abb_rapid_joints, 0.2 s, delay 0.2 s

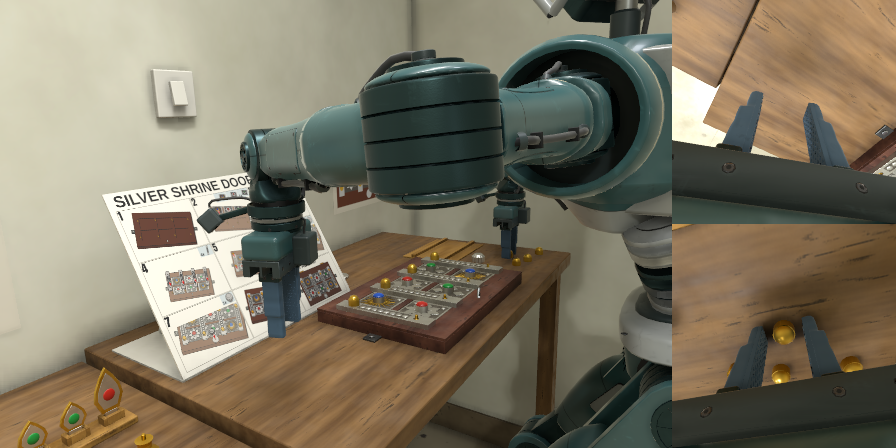R joints 82 88 -108 125 -106 69 -140, 304 -374 14, 0 0 -100, 1 -100 0, 35. L joints 82 92 -87 121 -92 86 -131, 330 410 113, 0 0 -100, 34 -94 0, 40. Torso joints 351. Base. Camera -88 834 359, 60 -77 -21, -80 -60 -5
T_ROB_R: MoveAbsJ [81.7,87.9,-108.0,125.0,-106.2,69.0,-140.2], vmax, fine, tool0;
T_ROB_R: g_MoveTo 34.7;
T_ROB_L: MoveAbsJ [82.4,91.9,-87.4,121.1,-92.3,85.5,-130.6], vmax, fine, tool0;
T_ROB_L: g_MoveTo 40.3;
Set_torso [350.6];
Set_base [0.0,0.0,0.0];

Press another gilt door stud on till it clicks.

T_ROB_R: MoveAbsJ [81.7,87.8,-107.9,125.0,-106.2,68.9,-140.2], vmax, fine, tool0;
T_ROB_R: g_MoveTo 0.0;
Set_base [-0.2,0.1,0.0];
